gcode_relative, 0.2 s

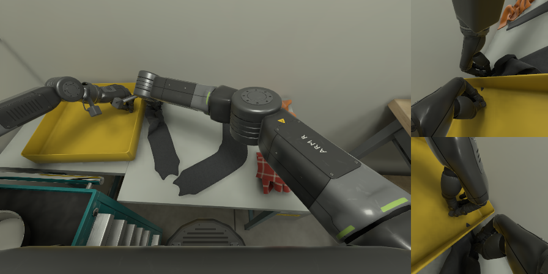R 570 205 17, 12 -9 -99, 89 46 7, 0, tips 14 38 125, 21 51 126, 4 50 126, -12 47 122, -27 49 109. L 543 300 22, 15 -5 -99, -70 70 -14, 0, tips 14 -55 119, 21 -47 124, 4 -50 125, -12 -51 121, -27 -53 109. Base. Head 0 55. Camera 71 4 532, 56 0 -83, 0 -100 0

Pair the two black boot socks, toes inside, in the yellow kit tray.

T1 G91 G1 X2.7 Y2.6 Z10.2 A0.9 B-1.1 C3.9 S0.0
